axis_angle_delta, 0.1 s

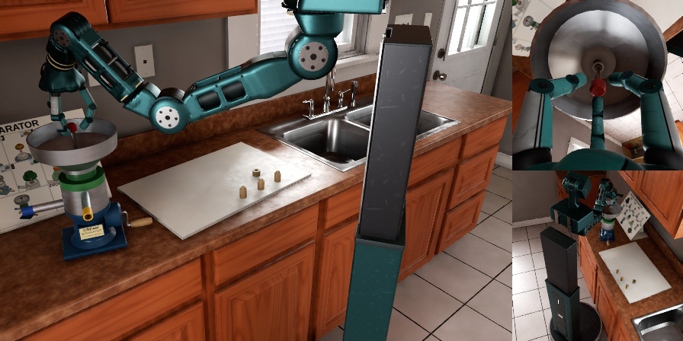R 650 134 346, 0 0 -100, -96 29 0, 38, tips 0 -27 152, 24 14 152, -24 14 151. Base. Camera -73 959 752, 26 -85 -46, -96 -29 1

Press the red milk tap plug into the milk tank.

position: -0.1 0.0 0.3; gripper: 4.5; thumb: 0.0 -0.3 0.0; index: 0.3 0.2 0.1; middle: -0.3 0.2 0.0
base: 0.0 0.0 0.0
